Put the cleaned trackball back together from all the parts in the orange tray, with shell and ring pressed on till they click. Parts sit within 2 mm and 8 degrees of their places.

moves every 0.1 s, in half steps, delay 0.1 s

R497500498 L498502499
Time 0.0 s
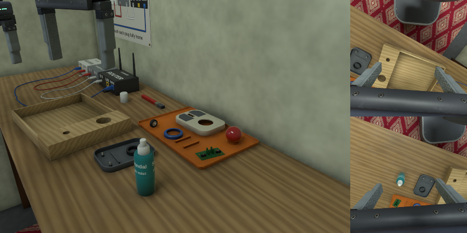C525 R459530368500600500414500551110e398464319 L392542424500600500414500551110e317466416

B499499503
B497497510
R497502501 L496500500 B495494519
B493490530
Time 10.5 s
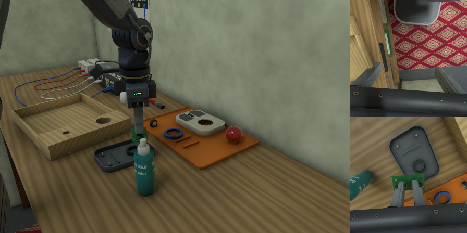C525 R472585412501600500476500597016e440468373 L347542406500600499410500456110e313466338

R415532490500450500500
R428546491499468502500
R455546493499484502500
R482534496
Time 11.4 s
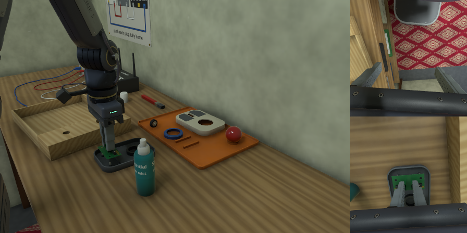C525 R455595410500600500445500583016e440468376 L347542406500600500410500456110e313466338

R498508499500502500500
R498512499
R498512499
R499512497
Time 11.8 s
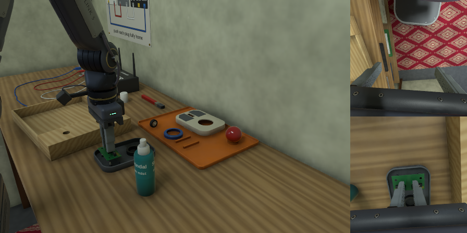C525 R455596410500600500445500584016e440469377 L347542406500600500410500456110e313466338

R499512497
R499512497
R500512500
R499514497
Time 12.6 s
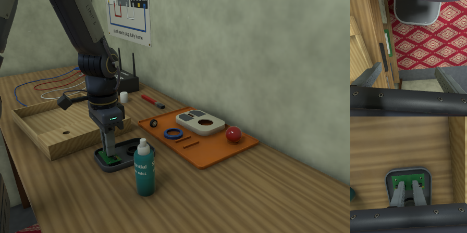C525 R454599410500600500445500584016e441470380 L347542406500600500410500456110e313466338

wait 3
R501498498
R501496498
R499496497
hold
R499502497
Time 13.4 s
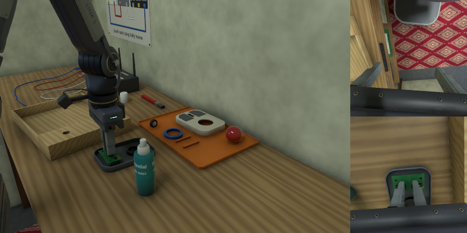C525 R455598410500600500445500584016e441470379 L347542406500600500410500456110e313466338

R499506497
R499510497
R499512497
R500510500
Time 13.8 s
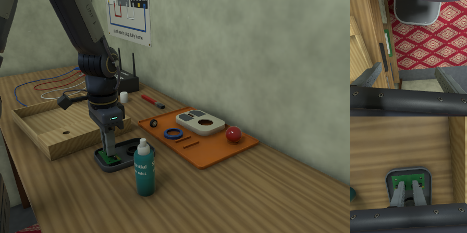C525 R455599410500600500445500584016e441470380 L347542406500600500410500456110e313466338

R500510500
R498510499
R499502497
hold
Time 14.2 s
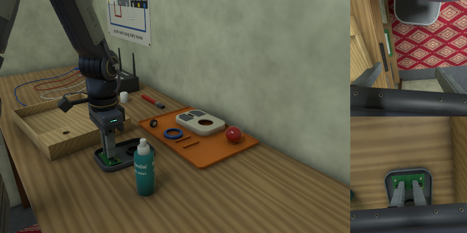C525 R455600410500600500445500584016e441471382 L346542406500600500410500456110e313466338

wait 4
R499502497500500500514
hold
hold
hold
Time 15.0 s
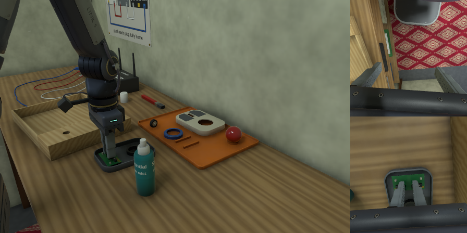C525 R455600410500600500445500584016e441471382 L347542406500600500410500456110e313466338

hold
hold
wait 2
R501490498
R502476501501500498496
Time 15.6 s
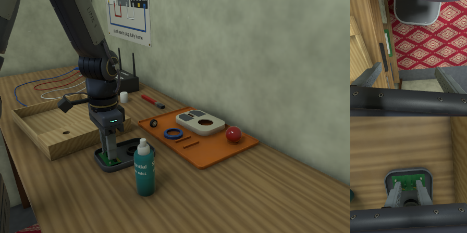C525 R455600410500600500445500584030e441471382 L347542406500600500410500456110e313466338

R506456513501498498500
R516444531500496500500
R534446563500492500500
R549458592500488500500
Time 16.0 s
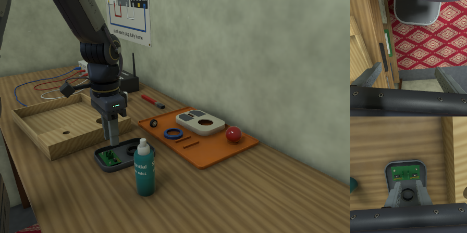C525 R457591414500600500444500583026e440468376 L346542406500600500410500456110e313466338

R558478611500486500500
R562492616500486500500
R563502619502486501500
R560508612502486501500
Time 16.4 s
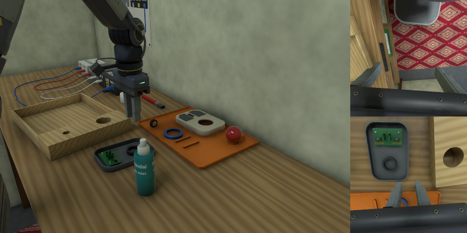C525 R471587440500600500435500576026e443476390 L347542406500600500410500456110e313466338

R552518595503490499500
R539526571501494498500
R523528542
R510526518
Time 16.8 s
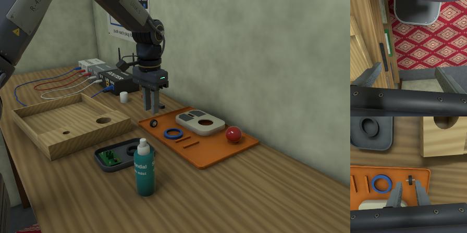C525 R479590455500600499431500573026e446485401 L347542406500600500410500456110e313466338

hold
hold
R499500497
hold
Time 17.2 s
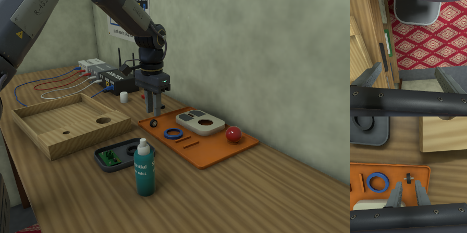C525 R480593457500600500431500573026e447488403 L346542406500600500410500456110e313466337

R499502497
R499508497
R499516497
R499524497
R498528496
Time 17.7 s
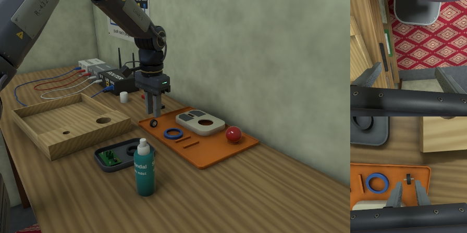C525 R480595457500600500431500573026e447489404 L347542406500600500410500456110e313466338

R498524499
R498518499
hold
hold
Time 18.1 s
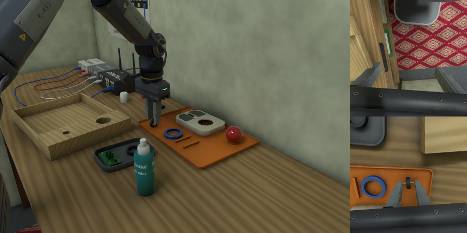C525 R479599457500600500431500573026e448491406 L347542406500600500410500456110e313466338

hold
R499500497500498500481
R499502497
hold
hold
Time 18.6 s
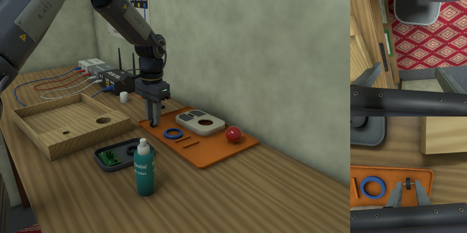C525 R479600457500600500431500572026e448491406 L347542406500600500410500456110e313466338

hold
hold
hold
hold
R499500497501500498497
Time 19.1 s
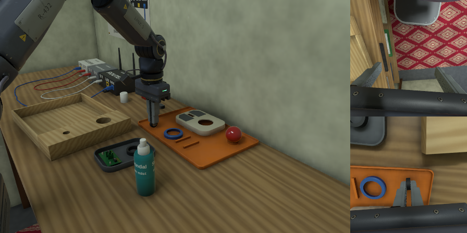C525 R479600457500600500431500572008e448491406 L347542406500600500410500456110e313466338

hold
hold
hold
R499488497
R498472496
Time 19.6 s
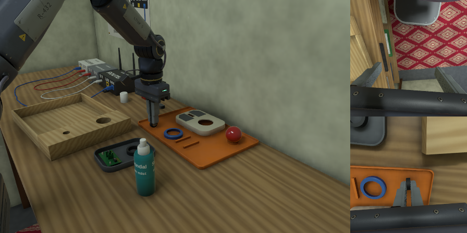C525 R479600457501600500431500572008e448491406 L347542406500600500410500456110e313466338

R494448487502502501500
R486432470500504500500
R466430437500508500500
R448442405500512500500
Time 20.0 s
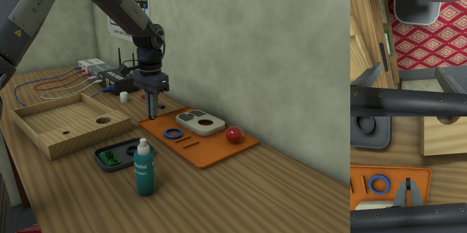C525 R478591454500600500432500573008e446485401 L347542406500600499410500456110e313466338

R440464381499514502500
R433484372499516502500
R433504372499516502500
R436516378500514500500
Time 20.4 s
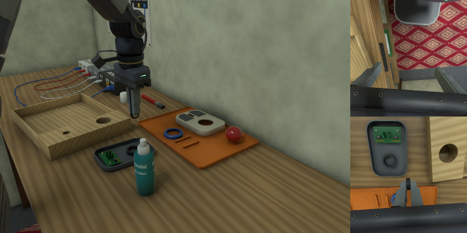C525 R467582432500600501439500579008e440470381 L346542406500600499410500456110e313466338

R449534400500510500500
R461546426499506502500
R478546456497504501500
R491534480
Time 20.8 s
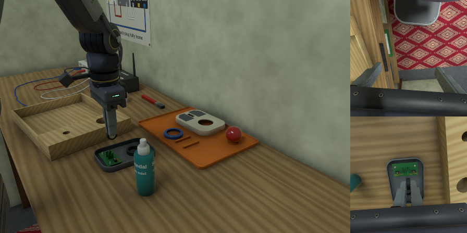C525 R456588412500600501445499584008e438466370 L346542405500600500410500456110e313466338

R497520493
hold
hold
hold
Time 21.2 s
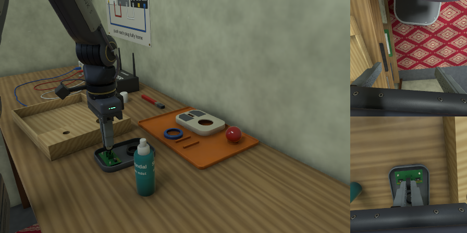C525 R455592410500600500446500584008e439467374 L347542406500600500410500456110e313466338

R500504500
R499508502
R499512502500498500500
R498512499
R499512497
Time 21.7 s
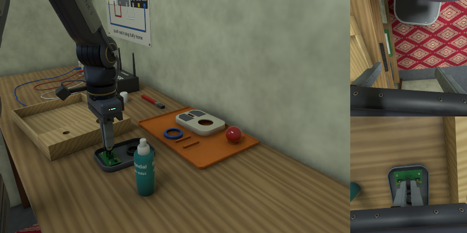C525 R455594410500600500445500584008e439468375 L347542406500600500410500456110e313466338

R499502497
hold
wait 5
R499500497
R499496497
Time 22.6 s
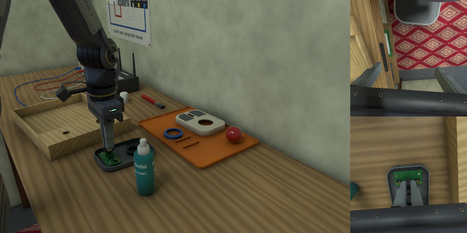C525 R455594410500600500445500584008e439468376 L347542406500600500410500456110e313466338

R500496496
R499498494
R499504494500502500500
R499508497
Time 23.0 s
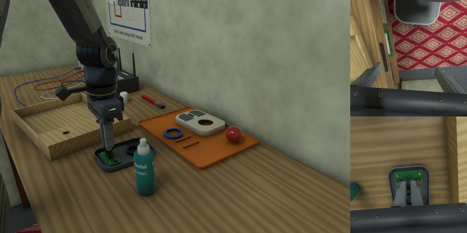C525 R454593410500600500445500584008e439468375 L347542406500600500410500456110e313466338

R501510498
R499510497
R499502497
hold
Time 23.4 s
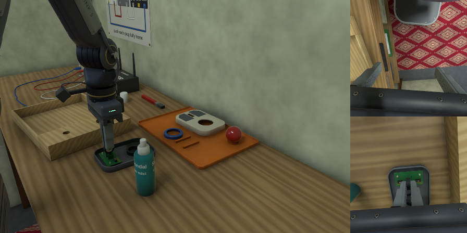C525 R455594410500600500446500584008e439468376 L346542406500600500410500456110e313466338

hold
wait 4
R499498497
R499496497
R500496500
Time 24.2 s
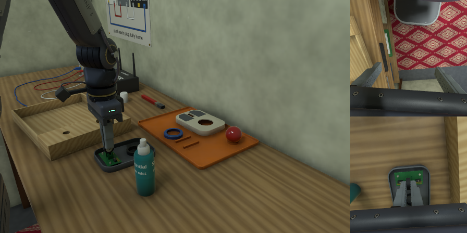C525 R455594410500600500446500584008e439468375 L347542406500600500410500456110e313466338

R499500502
R499506502
R500510500
R501512498
